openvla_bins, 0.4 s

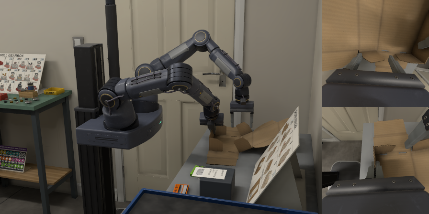R 257 118 1896, 16 63 76, 97 4 -23, 3. L 402 90 1905, 5 96 27, -97 -1 23, 79. Base. Camera 684, -3 -96 -28

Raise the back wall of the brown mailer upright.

128 128 128 128 128 128 1 108 118 130 128 128 128 180 128 128 128
